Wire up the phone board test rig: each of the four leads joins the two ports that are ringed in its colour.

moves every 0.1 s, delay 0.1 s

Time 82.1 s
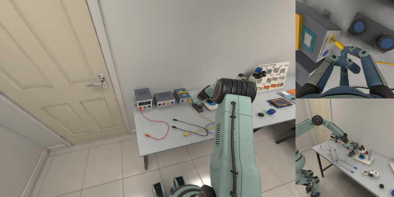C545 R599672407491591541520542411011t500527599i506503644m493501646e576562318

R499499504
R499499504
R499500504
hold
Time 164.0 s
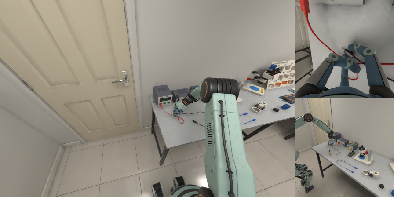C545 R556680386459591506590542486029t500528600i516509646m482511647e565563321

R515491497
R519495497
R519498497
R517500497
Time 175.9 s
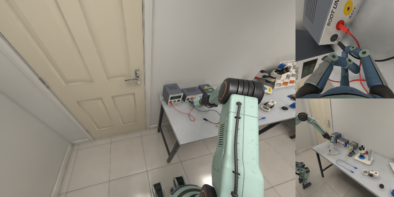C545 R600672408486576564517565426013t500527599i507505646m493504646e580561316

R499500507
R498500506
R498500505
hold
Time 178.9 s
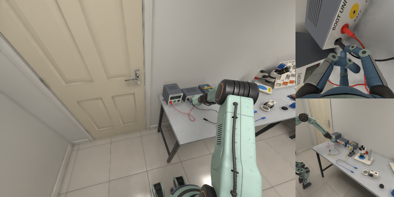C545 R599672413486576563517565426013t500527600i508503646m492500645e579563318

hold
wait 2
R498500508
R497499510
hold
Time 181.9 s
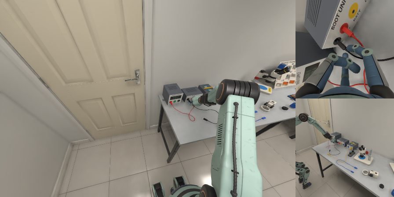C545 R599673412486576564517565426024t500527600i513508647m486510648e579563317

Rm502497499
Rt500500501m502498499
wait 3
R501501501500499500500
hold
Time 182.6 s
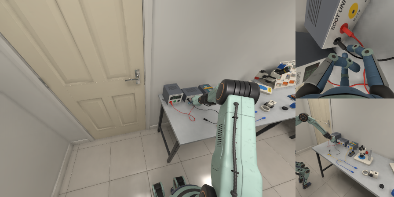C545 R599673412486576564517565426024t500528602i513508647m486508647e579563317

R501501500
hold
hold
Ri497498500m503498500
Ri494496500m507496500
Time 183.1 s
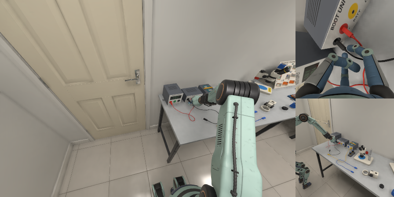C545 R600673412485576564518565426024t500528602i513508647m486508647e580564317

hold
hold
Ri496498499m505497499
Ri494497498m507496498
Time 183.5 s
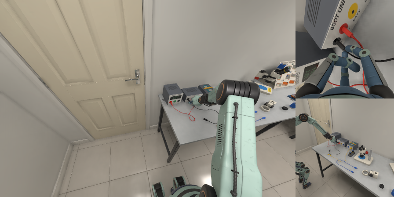C545 R600673412485576564518565426017t500528602i509505648m491505648e580564317

Rt500500499i492496496m508495496
Ri490496495m510495495
Rt500500499i489496493m510495493
Ri487496492m511495492
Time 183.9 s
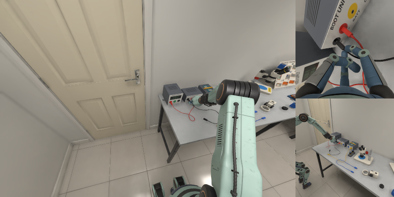C545 R600673412485576564517565426015t500528601i509504648m492504648e580564317

hold
hold
R499500504
R498500507
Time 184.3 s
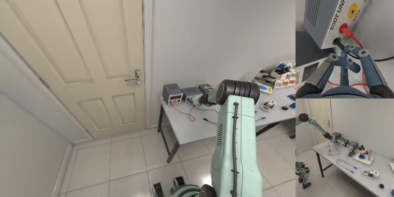C545 R600673412485576563517565426014t500528601i508503646m491503646e580564317

hold
R498500505t500500501i499501501m503501501
Rt500500499i498500501m505500501
Ri497498501m507499501
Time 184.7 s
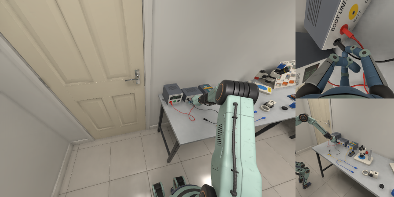C545 R600673413485576563517565426016t500528601i508505647m491505647e579564318

Rt500500499i495495499m509495498
R499501503i493492496m510492495
R499501507t500500501i491490493m510490492
R498501509
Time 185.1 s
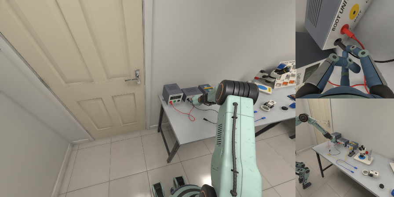C545 R599673413485576563517565426017t500528600i509506649m492506649e579564318

R498500509t500500502i497498497m501498497
Ri495497496m501497496
Ri494494495m502494495
Ri492490494m505489494
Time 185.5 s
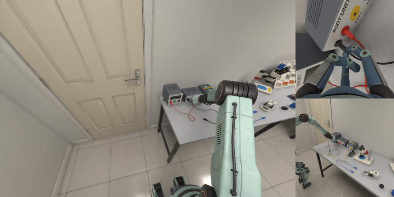C545 R599673414485576563517565426019t500528602i508508647m490508647e579565318

Rt500500499i489488491m510488493
Rt500500498i486484487m515485488
R497501506i486483487
Ri486484487m516487488
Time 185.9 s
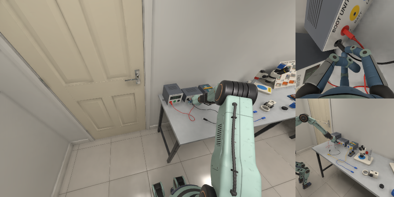C545 R599673414485576563517565426016t500528601i507504644m490505645e579565318

Rt500500501i485486487m517490488
Rm517491487
Rt500500502m517491488
hold
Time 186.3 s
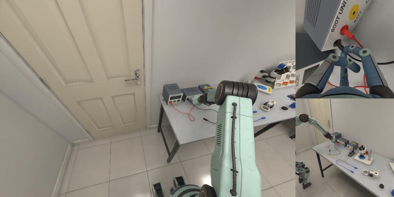C545 R599673414485576563517565426015t500528602i508501643m491502643e579565318

hold
hold
hold
hold
R497498511501499500500
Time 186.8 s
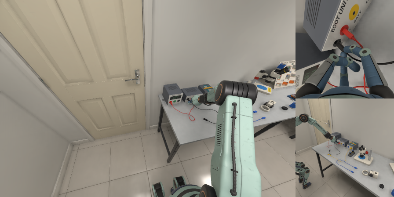C545 R599673414485576563517565426014t500528603i508501643m491502643e579565319

R496498513
R496499513
hold
hold
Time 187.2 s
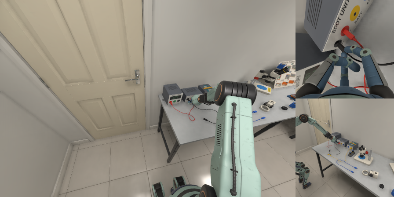C545 R599673415485576563518565426015t500528603i508503643m490504643e579566319

R495500514
R495499517
R495499517
Rt500500498
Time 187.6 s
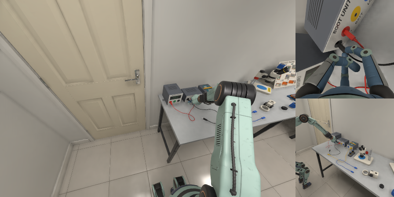C545 R599673416485577563518564426017t500528603i508506643m490507644e579566320

R495501515
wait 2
R494501518
R494500520
R494500519
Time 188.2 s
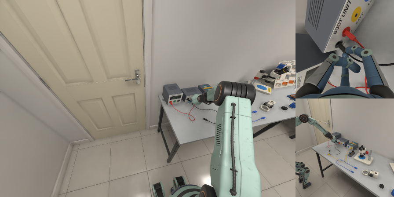C545 R599673417485577563518564426018t500528601i508506643m490507644e579566320

hold
hold
hold
R496500512t500499500
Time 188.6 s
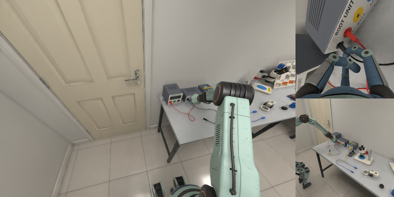C545 R599673417485577562518564425019t500528601i507508643m490509644e579567320

R497500508i491488494m511490494
R498500505i491488493
R499500502t500499498
R499500499t500500498
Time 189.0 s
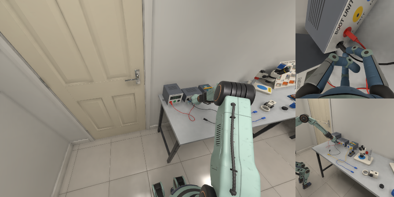C545 R599673416485576563518565426018t500527601i508507644m490508644e579566319

R500499497i490490493
R501499494
R501499493
R501499495t500500501m509498495
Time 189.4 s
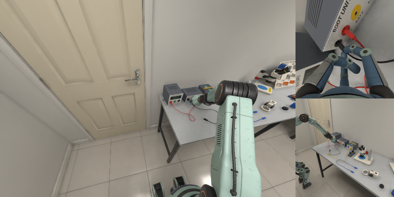C545 R599673413485576563518565426013t500527599i507501642m492502643e579565318

Ri490498495m508500497
Rt500499499
hold
Ri505502502m497502500
Rt500500499i504502501
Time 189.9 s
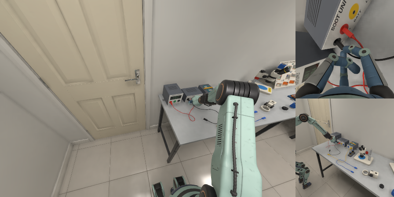C545 R600673412485576564518565426011t500526598i507499642m493500643e580564317

Ri504501500
Ri505504502m495504502
Rt500501501i503505503m497504503
Ri501505502m500503502
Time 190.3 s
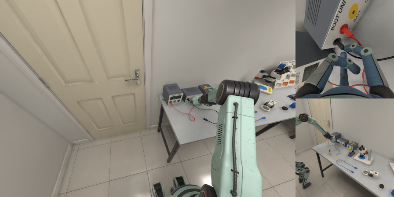C545 R600673412485576564518565426016t500527597i511501643m489502643e580564317

Rt500501502i499503502
Ri499502501m501501501
Rt500499499
Rt500499499m499501501
hold
Rt500500499m500501501
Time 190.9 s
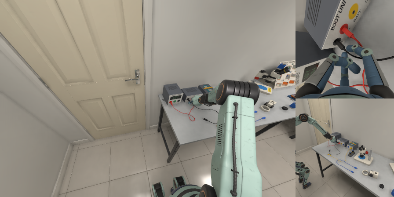C545 R600673412485576564518565426020t500527599i512507646m489506646e580564317

hold
R500499498
R503491489t500500501
R508482478499498500500
R516476465497490499500t500501502
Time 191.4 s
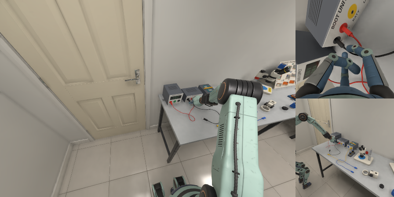C545 R600671410485576564518565427020t500527598i512507646m488507647e580562316

R524475456495482498500t500501502
R531480450494477498500
R533487449493476498500t500499499
R536495449493476497500t500499500
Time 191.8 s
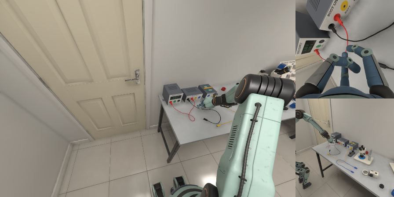C545 R609662393474579555536561429021t500528600i512507646m488507647e586552307

R537504451494476496500t500499499
R535518455494476495500t500500498
R530530462495478495500
R518534477497486497500t500500499
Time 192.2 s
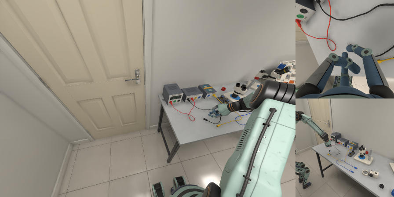C545 R624664371463586536562552441020t500527599i512507646m488507647e598555302

R506532490498494499500t500500501
R500521497t500500502
Rt500501502
R500500500t500500501
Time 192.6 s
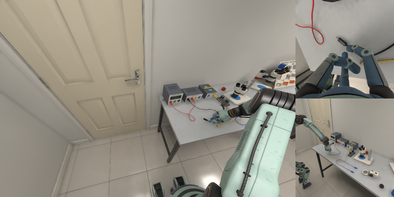C545 R629676364460587528571549449020t500527599i512507646m488507647e603564303

Rt500499499
hold
R499501501t500499498
R498503502t500500499
R497504503
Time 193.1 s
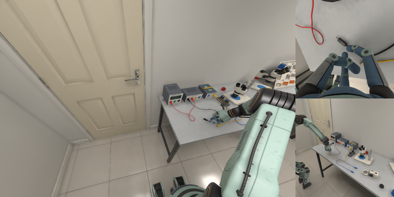C545 R629677365461588528571548449020t500526598i512507646m488507647e603564303

R497503503t500501501
R497503503
R497504503500501500500t500501502
R497504502t500501502
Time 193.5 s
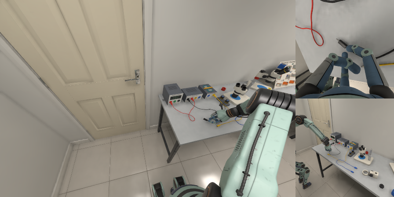C545 R627678366461588528571548449020t500527599i512507646m488507647e603565304

R497504502t500500501
R499504502t500499499
R500504501t500499499
R500504500t500499499
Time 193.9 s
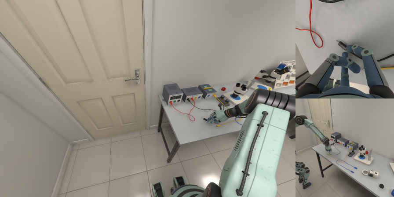C545 R627680367461588529570548448020t500528600i512507646m488507647e603566305

R500504500t500500499
R500504500
R499504500
R499504500t500500501
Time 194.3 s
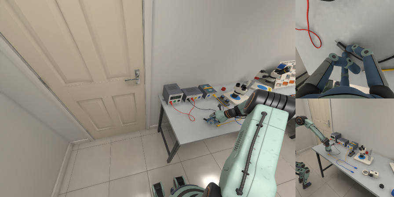C545 R626682367461588529570548448020t500527598i512507646m488507647e603567306

R500504500
R500500500t500501502
Ri500501501m499502501
Rt500500498
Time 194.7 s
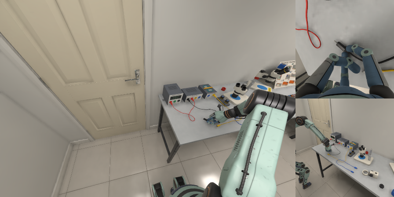C545 R626682367461588529570548448019t500527599i511506646m489506646e603568306

R500500500t500499499m499501500
Rt500499499
Rt500499499i501501500
Rm506497499
Rt500500501i494496498m505497499
Rt500501501i494497498m506497498
Rt500501502m505497498
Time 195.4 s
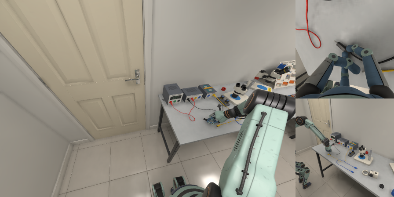C545 R626682367461588529570548448017t500527598i511506646m491505646e603568306

Rt500501502i494497498m507496497
Rt500500501i493497498m508497497
Rt500499498i492498497m509497495
Rt500499499i490499496m510499495
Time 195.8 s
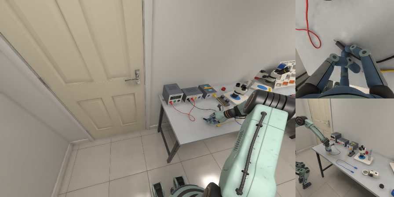C545 R626682367461588529570548448014t500528600i509504646m493503646e603568306

Rt500499498i489500495m511500495
Rm511501495
hold
hold
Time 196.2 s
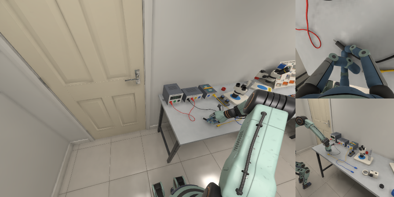C545 R626682367461588529570548448012t500527598i508504647m494502645e603568306

R499489501
R495476502500501500500
R487466504500507500500t500501503i495497497
R477461507500513500500t500501502i493496496
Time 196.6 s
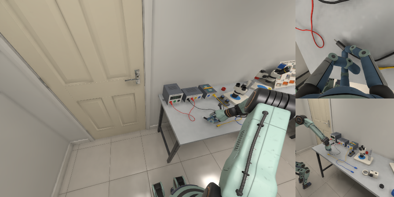C545 R626679367461588529570548448012t500526598i508504646m495503645e601564305

R467465510500516500500t500500499i491496495
R461473513500517500500i490498495m509499495
R457481517500518500500i489501495m507499496
R455488519500518501500i488501495m506498497
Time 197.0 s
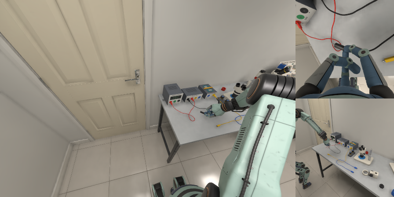C545 R615664371468588536559548435011t500527598i508501646m497505645e589547302

R454496520500518501500
R456502521500518500500
R457508524500518500500
R461515525500517500500
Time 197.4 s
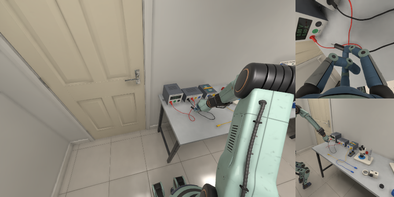C545 R593660381480587544536549420011t500527597i507502646m496505645e574541303

R467523528500513500500
R475526531500508500500
R485518530
R492508526
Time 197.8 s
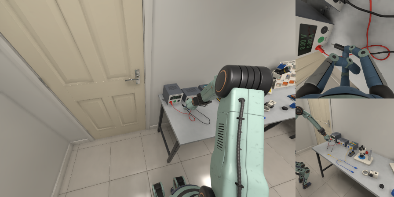C545 R580667391489588547521548415011t500527597i507502646m496505645e566547311

R497501515
hold
R500500501
hold
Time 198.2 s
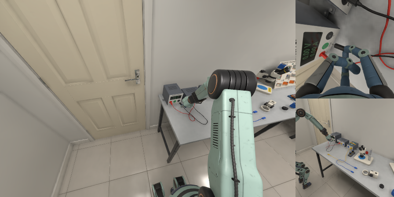C545 R577671400489587547520548415011t500527597i507502646m496505645e565551314

R500500500500501500500
hold
hold
hold
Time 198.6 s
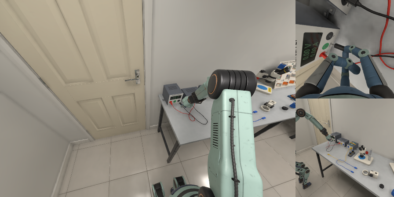C545 R577671400490587547519549415011t500527597i507502646m496505645e565551314

hold
hold
hold
hold
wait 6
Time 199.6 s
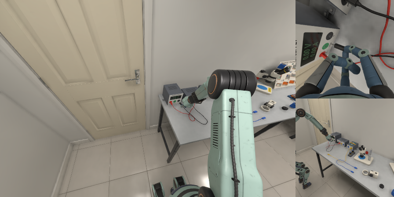C545 R577671400490587547519549415011t500527597i507502646m496505645e565551314

hold
hold
hold
hold
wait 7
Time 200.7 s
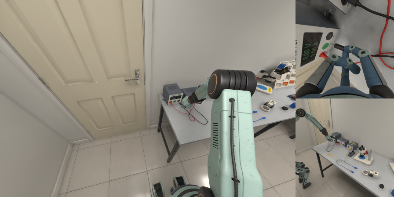C545 R577671400490587547519549415011t500527598i507502646m496505645e565551314

hold
hold
hold
hold
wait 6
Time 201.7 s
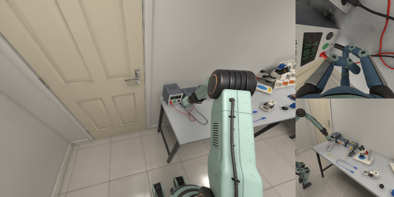C545 R577671400490587547519549415011t500527597i507502646m496505645e565551314

hold
hold
hold
hold
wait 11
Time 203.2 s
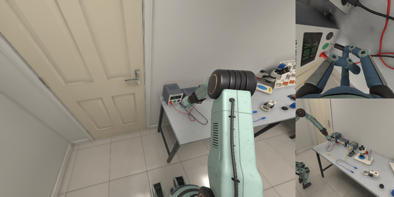C545 R577671400490587547519549415011t500527597i507502646m496505645e565551314

R499500500
R498500500 B500498500
R497500499 B500496500
R496500499 B500495500
R495500499 B500495500
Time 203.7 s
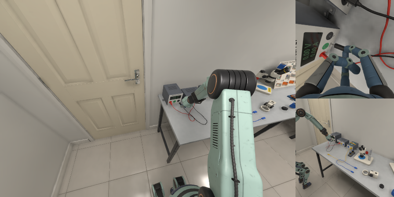C545 R576671400490587547519549415011t500527597i507502646m496505645e564551314

R493500498 B500494500
R492500498 B500492500
R492500498 B500491500
R491500498 B500490500
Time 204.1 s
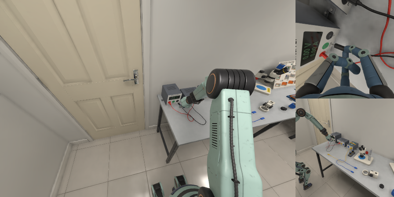C545 R573671399490587548519549415011t500527597i507502646m496505645e562550314

R489499497 B500489500
R489500497 B501488500
R488500497 B501487500
R487501497 B500486500
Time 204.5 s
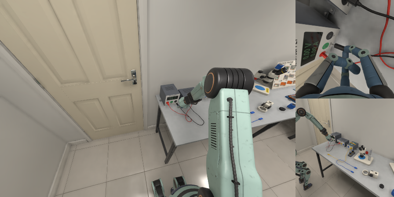C545 R568671398490587548519549415011t500527597i507502646m496505645e560549314

R487500497 B500486500
R486499496 B500485500
R485500496 B500485500
R485501497 B500484500
